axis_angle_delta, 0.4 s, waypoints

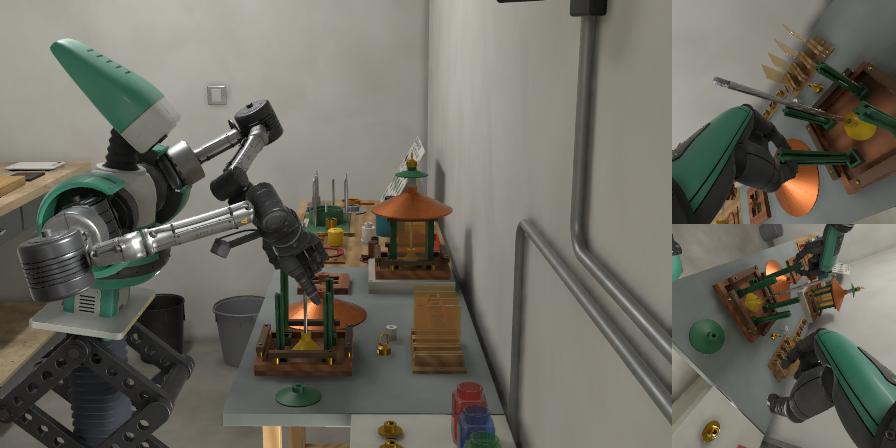R 471 -297 241, 46 6 -89, -13 99 0, 23, tips 15 21 124, 15 73 125, 7 43 74, -10 40 66, -21 39 60. L 386 37 196, 0 35 -94, -100 0 0, 5, tips 15 -32 124, 16 -58 125, 7 -45 62, -10 -43 56, -22 -42 51. Base. Camera 573 -1692 700, -4 97 -23, 100 4 -1

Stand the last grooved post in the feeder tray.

right position: 0.0 0.1 0.0; gripper: 2.3; thumb: 0.0 0.0 0.0; index: 0.0 0.0 0.0; middle: 0.0 0.0 0.0; ring: 0.0 0.0 0.0; little: 0.1 0.0 -0.1
left position: -0.3 -0.4 -0.8; rotation: -0.84 0.54 0.04 0.3; gripper: 0.0; thumb: 0.2 -1.0 -0.3; index: 0.1 0.9 -0.3; middle: 0.0 0.0 0.0; ring: 0.0 0.1 0.0; little: 0.1 0.0 0.0
base: 0.0 0.0 0.0
